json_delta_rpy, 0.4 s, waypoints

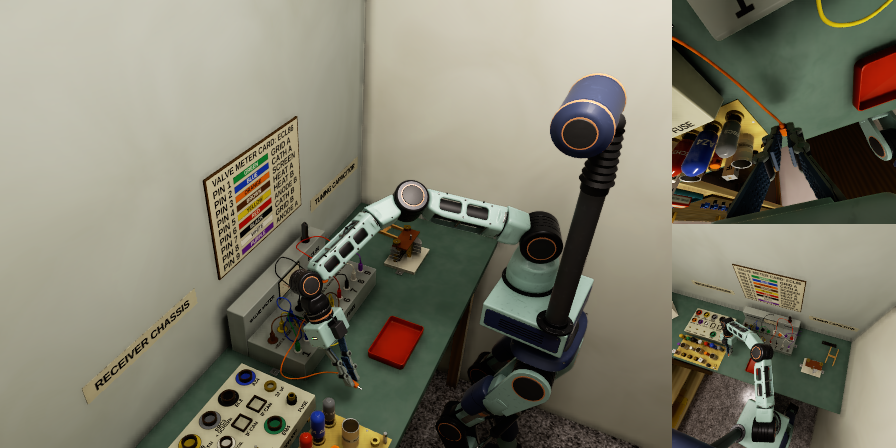R 313 482 85, -48 2 -87, -4 -100 0, 11. Base. Camera -212 1305 1226, 47 -68 -56, -83 -56 0

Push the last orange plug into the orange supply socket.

{"arm": {"position": {"x": 50.3, "y": -93.2, "z": 81.1}, "rotation": {"roll": -4.0, "pitch": -25.5, "yaw": 6.8}, "grip": 0.00}, "base": {"forward": 0.1, "left": 0.1, "turn_left": 0.0}}
